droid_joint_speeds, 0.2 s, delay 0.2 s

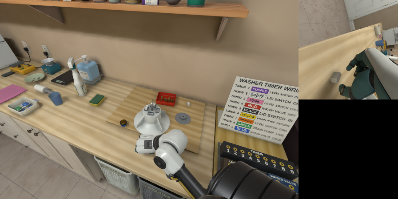R joints -19 16 141 25 -75 -50, 346 -230 946, 39 -26 -88, 56 83 0, 22, tips 15 21 124, 15 73 125, 6 43 74, -10 40 66, -21 39 59. Torso joints 424. Base. Head -35 40. Camera 61 -53 1537, 63 -44 -65, -57 -82 0

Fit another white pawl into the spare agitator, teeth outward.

[-0.06, -0.13, -0.09, -0.12, 0.13, -0.11, 0.77, 0.000, 0.000, 0.000, 0.000, 0.000, 0.000, 0.000, 0.000, 0.000, 0.000, 0.000, 0.000, 0.000, 0.000, 0.000, 0.000, 0.000, 0.000, 0.00, 0.00, 0.00]
